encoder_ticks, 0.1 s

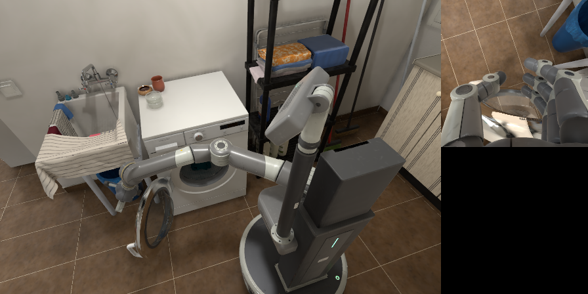R joints -43 84 85 52 106 -76 -39, 368 811 658, 17 45 -88, 93 -36 0, 30, tips 0 -28 176, 30 26 178, 0 26 178, -30 25 178. Torso joints 469. Camera -403 458 1677, 68 -16 -71, -28 -96 -6
1558,3000,3019,2641,3250,1180,1602,30,0,-28,176,30,26,178,0,26,178,-30,25,178,469

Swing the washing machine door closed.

1569,3000,3010,2683,3228,1189,1648,31,0,-28,176,30,25,178,0,27,177,-30,25,178,469
